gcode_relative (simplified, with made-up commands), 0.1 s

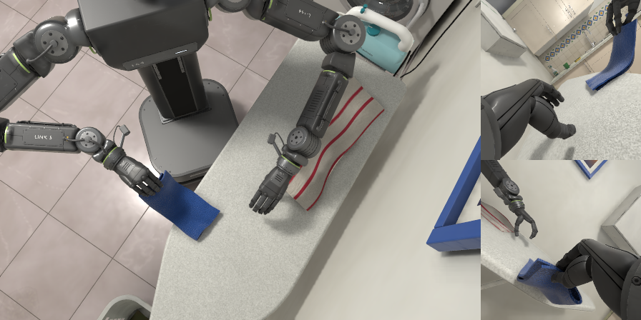R 420 -112 974, 51 38 -77, 62 46 63, 1, tips 12 29 105, 17 43 106, 3 43 107, -11 41 103, -23 40 92. L 532 133 930, 26 -46 -85, -55 65 -53, 46, tips 13 -10 104, 18 -68 105, 3 -68 105, -10 -69 102, -23 -71 92. Camera 693 37 2003, -25 8 -96, 31 95 -1

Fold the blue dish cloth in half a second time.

T1 G91 G1 X5.3 Y3.9 Z2.1 A-2.3 B3.2 C0.3 S0.0
